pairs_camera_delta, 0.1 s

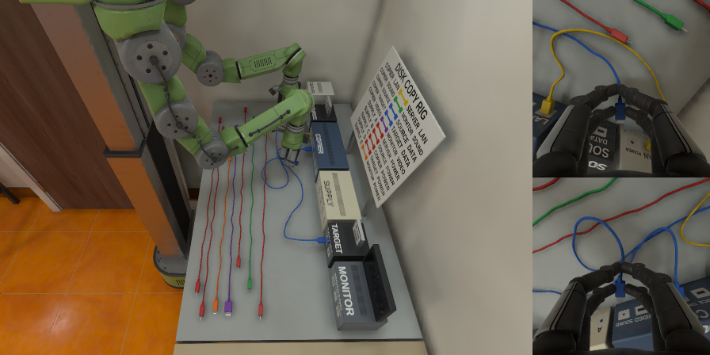R 86 -69 1098, -6 63 77, 34 -72 61, 0, tips 19 -5 145, 18 5 146, -18 11 145, -18 -15 146. L 86 -281 1276, -6 64 76, -43 -71 56, 0, tips 18 0 146, 18 -8 147, -18 -14 145, -18 12 145. Base. Camera 1677, 2 -63 -77

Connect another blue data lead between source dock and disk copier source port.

R: position x=+9 y=-38 z=+32 rotation rx=+1.0 ry=-5.5 rz=-6.5 thumb thumb_x=+0 thumb_y=+31 thumb_z=-22 index index_x=+0 index_y=-43 index_z=-37 middle middle_x=+0 middle_y=-44 middle_z=-33 ring ring_x=+0 ring_y=+47 ring_z=-34 | L: position x=+5 y=+0 z=+1 rotation rx=-0.3 ry=+6.7 rz=+7.5 grip=+1 thumb thumb_x=+0 thumb_y=-33 thumb_z=-26 index index_x=+0 index_y=+48 index_z=-40 middle middle_x=+0 middle_y=+45 middle_z=-32 ring ring_x=+0 ring_y=-44 ring_z=-33 | base forward=+0 left=+0 turn_left=+0.0
